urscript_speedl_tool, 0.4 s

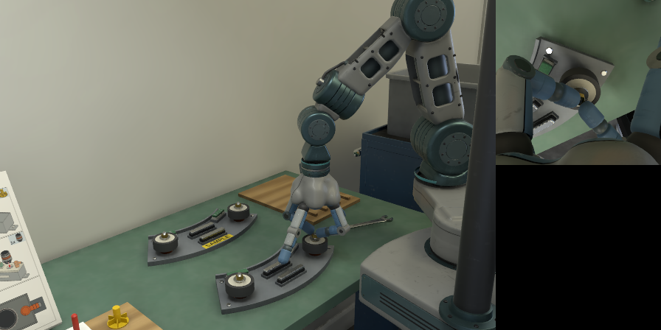R 126 539 1007, 0 100 0, 79 0 -61, 5, tips 0 -11 127, 122 0 140, 0 14 128, -122 0 140. Camera 582, -1 34 94, 100 4 0

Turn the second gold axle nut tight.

speedl(in_tool([0.000, 0.001, 0.001, 0.00, -0.02, 2.11]), a=5)
rq_move(253)
set_thumb([0.000, 0.000, 0.000])
set_index([-0.014, 0.000, 0.010])
set_middle([0.000, 0.000, 0.000])
set_ring([0.017, 0.000, 0.015])
